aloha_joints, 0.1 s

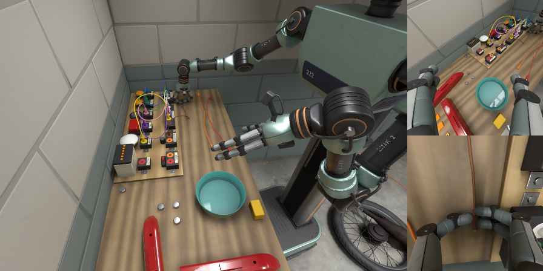R joints 17 44 56 41 -77 -16, 463 -616 1, 8 -6 -99, 99 -11 8, 4, tips 0 -12 129, 12 8 130, -12 10 130. L joints 22 4 136 40 -109 60, 498 116 363, 56 -56 -61, -79 -57 -22, 126, tips 0 75 145, 12 -74 147, -12 -74 147. Torso joints 781. Base. Camera 696 437 710, -25 -69 -67, -95 32 2
[0.387, 0.076, 2.371, 0.705, -1.899, 1.053, 1.00, 0.000, 0.075, 0.145, 0.012, -0.074, 0.147, -0.012, -0.074, 0.147, 0.301, 0.772, 0.978, 0.710, -1.336, -0.285, 0.03, 0.000, -0.012, 0.129, 0.012, 0.008, 0.130, -0.012, 0.010, 0.130, 0.781, 0.000, 0.000, 0.000]

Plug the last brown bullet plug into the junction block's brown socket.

[0.389, 0.070, 2.368, 0.700, -1.902, 1.049, 1.00, 0.000, 0.075, 0.145, 0.012, -0.074, 0.147, -0.012, -0.074, 0.147, 0.320, 0.762, 0.952, 0.695, -1.343, -0.298, 0.00, 0.000, 0.000, 0.120, 0.012, -0.001, 0.124, -0.012, -0.001, 0.124, 0.781, 0.000, 0.000, 0.000]
